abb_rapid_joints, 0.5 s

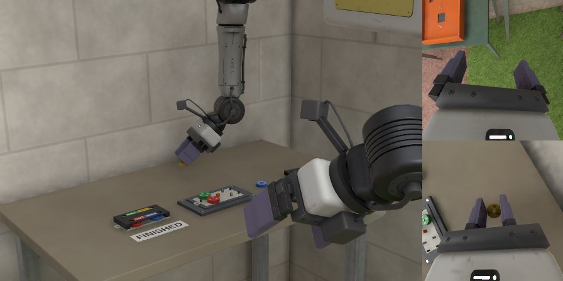R joints 11 80 -97 84 -78 -44 -6, 205 -623 59, 74 -8 -67, -11 -99 0, 28. L joints -6 22 15 121 69 -90 98, 395 281 263, 35 -68 -65, -92 -12 -37, 94. Torso joints 617. Base. Camera 728 868 566, -36 -89 -28, -92 38 -3
T_ROB_R: MoveAbsJ [10.7,80.1,-96.6,83.8,-78.1,-44.2,-5.9], vmax, fine, tool0;
T_ROB_R: g_MoveTo 28.1;
T_ROB_L: MoveAbsJ [-6.0,21.5,14.9,120.8,68.7,-90.3,98.1], vmax, fine, tool0;
T_ROB_L: g_MoveTo 94.0;
Set_torso [616.9];
Set_base [0.0,0.0,0.0];

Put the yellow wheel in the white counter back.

T_ROB_R: MoveAbsJ [9.8,80.7,-93.7,97.2,-46.1,-52.5,-22.0], vmax, fine, tool0;
T_ROB_R: g_MoveTo 20.2;
